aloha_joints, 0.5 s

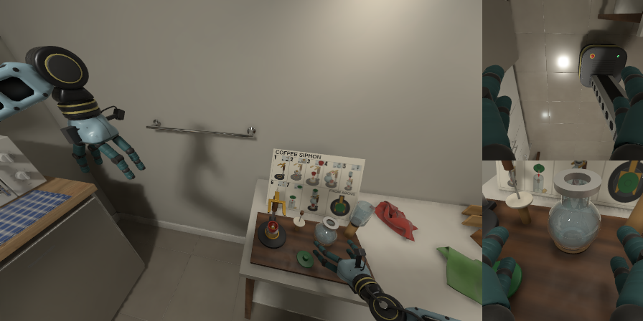R joints 69 68 -122 114 -42 -44 -145, 505 -250 886, 89 21 -40, 23 -97 0, 107, tips 19 -62 131, 19 62 131, -19 62 131, -19 -62 131. L joints 159 70 -135 97 113 -109 112, 403 406 1231, 0 0 -100, 0 -100 0, 112, tips 19 66 131, 19 -66 131, -19 -66 131, -19 66 131. Torso joints 755. Base. Camera 139 17 1474, 82 16 -56, 20 -98 0
[2.782, 1.224, -2.357, 1.689, 1.964, -1.909, 1.951, 1.00, 0.019, 0.066, 0.131, 0.019, -0.066, 0.131, -0.019, -0.066, 0.131, -0.019, 0.066, 0.131, 1.212, 1.183, -2.126, 1.991, -0.738, -0.765, -2.536, 0.96, 0.019, -0.062, 0.131, 0.019, 0.062, 0.131, -0.019, 0.062, 0.131, -0.019, -0.062, 0.131, 0.755, 0.000, 0.000, 0.000]

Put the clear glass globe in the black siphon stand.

[2.783, 1.225, -2.357, 1.691, 1.964, -1.910, 1.952, 1.00, 0.019, 0.066, 0.131, 0.019, -0.066, 0.131, -0.019, -0.066, 0.131, -0.019, 0.066, 0.131, 1.212, 1.196, -2.110, 1.910, -0.812, -0.664, -2.456, 0.96, 0.019, -0.062, 0.131, 0.019, 0.062, 0.131, -0.019, 0.062, 0.131, -0.019, -0.062, 0.131, 0.755, 0.000, 0.000, 0.000]
